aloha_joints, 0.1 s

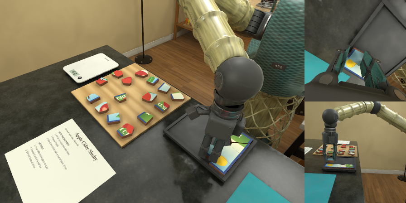R joints 121 21 57 81 -57 -76 -54, 850 -50 58, 1 0 -100, -98 -20 -1, 41. Torso joints 592. Camera 1183 5 505, -58 -45 -68, -62 78 0
[2.120, 0.358, 0.986, 1.410, -1.000, -1.326, -0.943, 0.37, 0.592]

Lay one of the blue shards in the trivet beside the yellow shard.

[2.121, 0.357, 0.985, 1.411, -0.998, -1.325, -0.934, 0.33, 0.592]
